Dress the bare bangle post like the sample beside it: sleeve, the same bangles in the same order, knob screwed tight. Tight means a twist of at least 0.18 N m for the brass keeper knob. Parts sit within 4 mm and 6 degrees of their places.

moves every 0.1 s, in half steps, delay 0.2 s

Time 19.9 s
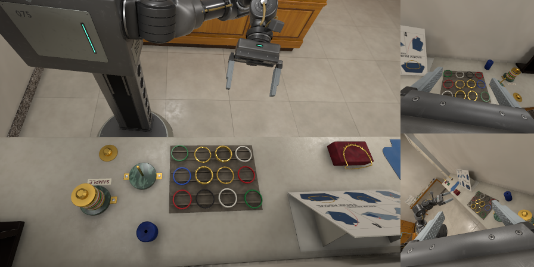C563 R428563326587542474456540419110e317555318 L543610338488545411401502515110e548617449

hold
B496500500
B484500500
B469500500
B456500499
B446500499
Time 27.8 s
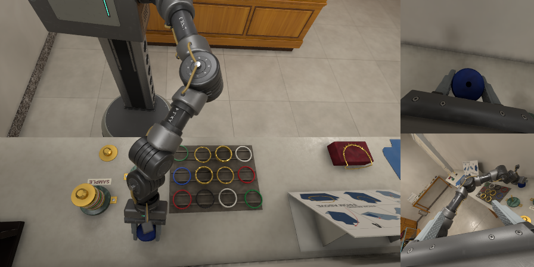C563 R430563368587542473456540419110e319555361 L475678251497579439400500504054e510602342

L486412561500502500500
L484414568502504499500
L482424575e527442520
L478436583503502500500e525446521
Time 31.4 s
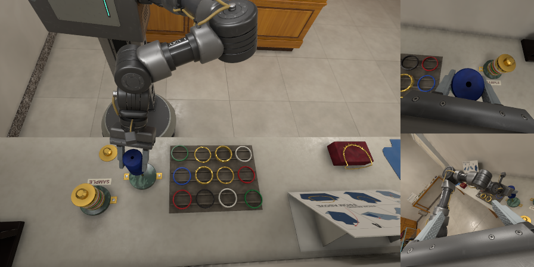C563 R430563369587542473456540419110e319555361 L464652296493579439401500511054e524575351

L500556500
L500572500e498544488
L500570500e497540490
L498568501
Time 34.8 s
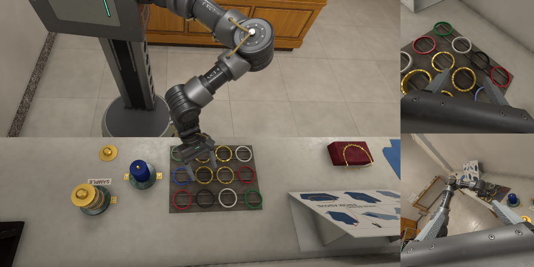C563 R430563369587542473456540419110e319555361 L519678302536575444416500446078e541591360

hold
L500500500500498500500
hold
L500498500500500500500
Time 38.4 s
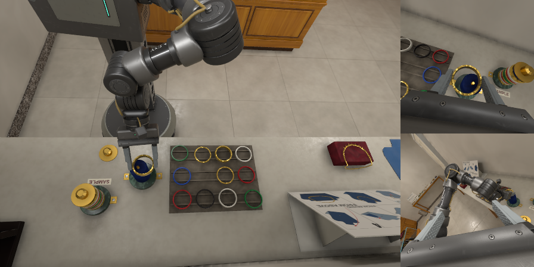C563 R429563369587542473456540419110e319555361 L468659299508574434401500488065e514574346

hold
hold
hold
hold
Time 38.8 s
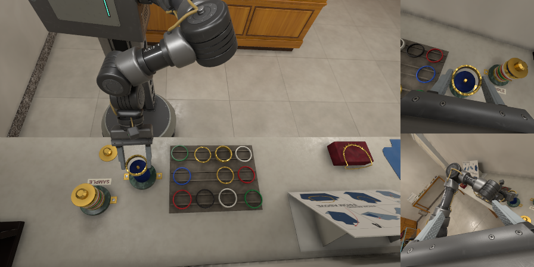C563 R430563369587542473456540419110e319555361 L465660299507574433400500490065e511574345

hold
L502506499
L502514499
L502524499
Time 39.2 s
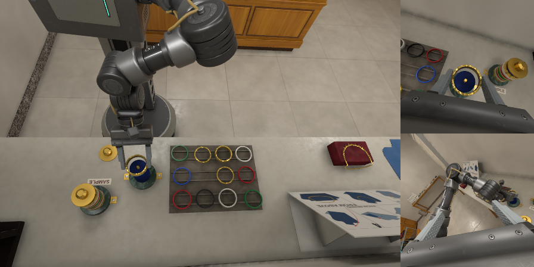C563 R430563369587542473456540419110e319555361 L465660299506574433400500490065e511574345

L500536500
L501560502
L500580500
L500590500
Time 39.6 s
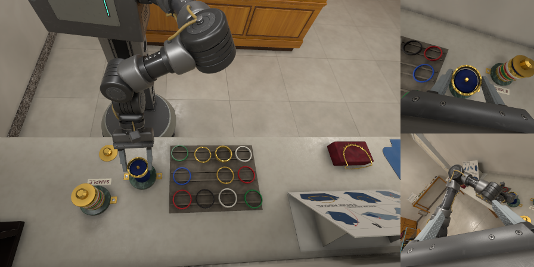C563 R430563369587542473456540419110e319555361 L465666299507574433400500490065e511578344

L500586500
L501558502e499544496
L500528503500502500517e499516498
L498506501
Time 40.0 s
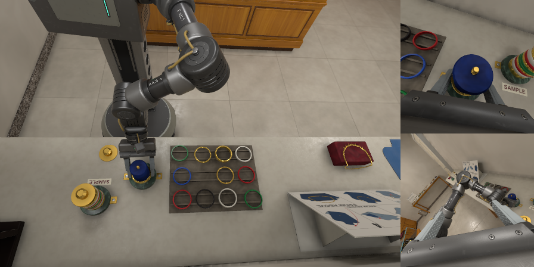C563 R430563368587542473456540419110e319555361 L465684299507574434400500490065e510592342

L498500501500500500500
hold
L500500500
hold
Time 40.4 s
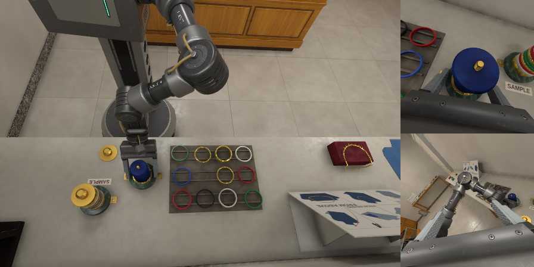C563 R430563369587542473456540419110e319555361 L465686299506574433400500490082e510594342

hold
hold
L499478508
L498456520
L497430531
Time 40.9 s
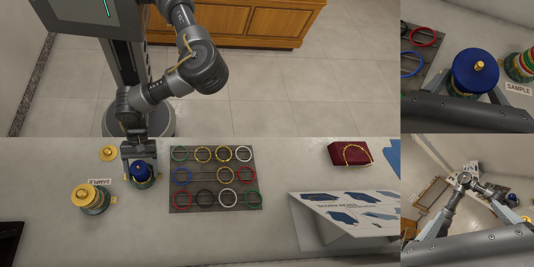C563 R430563369587542473456540419110e319555361 L465686299507574433400500490082e510594342

L496414539
L499402540e483410511
L508408535500498500495e484392521
L543440511502492499500e523424528
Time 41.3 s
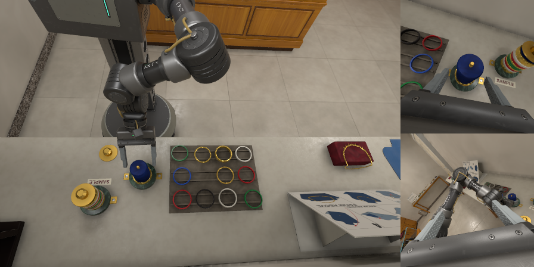C563 R430563369587542473456540419110e319555361 L464670306506574433400500491082e509584342

L578480485503486500500e568476532
L600508464503484500500e592514533
L602522457503484500500e592530533
L601526458501484502500e592546536
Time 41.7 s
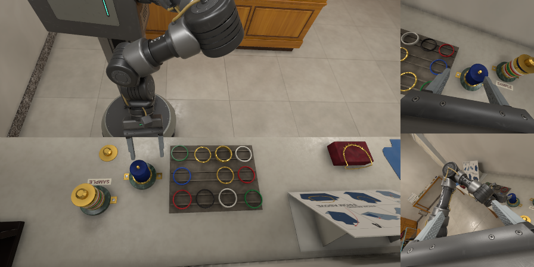C563 R429563369587542473456540419110e319555361 L475660307510575434401500484077e514570348

L596524459501484502500e589556538
L596522459501484502500e572546537
L601522458503484500500
L601524458502484499500
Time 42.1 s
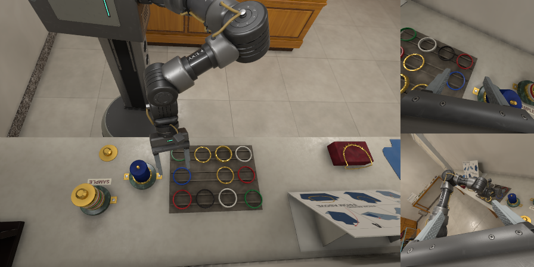C563 R430563369587542473456540419110e319555361 L496665298517576437404499473077e533579355

L599524460500484500500
L599526460501484502500
L595524461501484502500e528534521
L591530466500484500500e520536515
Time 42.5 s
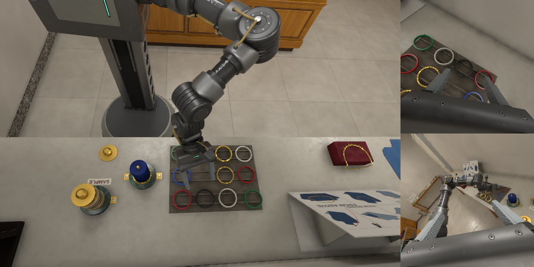C563 R430563369587542473456540419110e319555361 L518671290524577441408500462077e543585362

L585532474500486500500
L566528482500490500500
L541518490500492500500
L520510496
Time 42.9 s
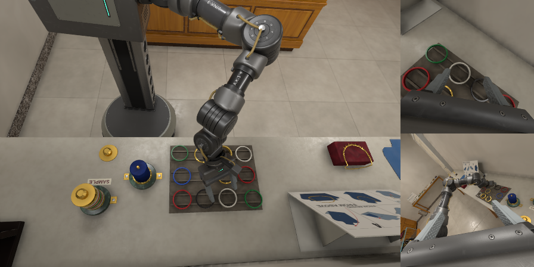C563 R430563369587542473456540419110e319555361 L537677283530578445412500452077e548592366

L507502499
hold
hold
hold
